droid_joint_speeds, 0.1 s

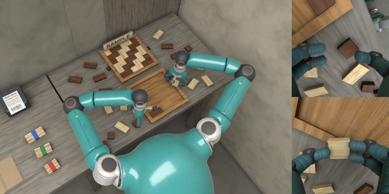R joints 118 88 -79 119 102 -87 14, 460 -265 52, 1 -1 -100, 73 68 0, 28, tips 0 -25 130, 12 21 131, -12 20 131. L joints 116 39 -64 125 -84 97 -92, 338 -4 41, 1 -1 -100, -92 39 -1, 44, tips 0 31 130, 12 -30 130, -12 -30 130. Torso joints 344. Base. Camera -216 254 1423, 42 -22 -88, -37 -93 5

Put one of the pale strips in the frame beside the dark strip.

[0.10, -0.20, 0.08, 0.57, 0.05, 0.04, 1.51, 0.89, 0.000, 0.000, 0.000, 0.000, 0.000, 0.000, 0.000, 0.000, 0.000, -0.19, 0.44, 0.15, 0.37, 0.06, 0.05, -0.77, 0.65, 0.000, 0.000, 0.000, 0.000, 0.000, 0.000, 0.000, 0.000, 0.000, -0.001, 0.000, 0.000, 0.00]
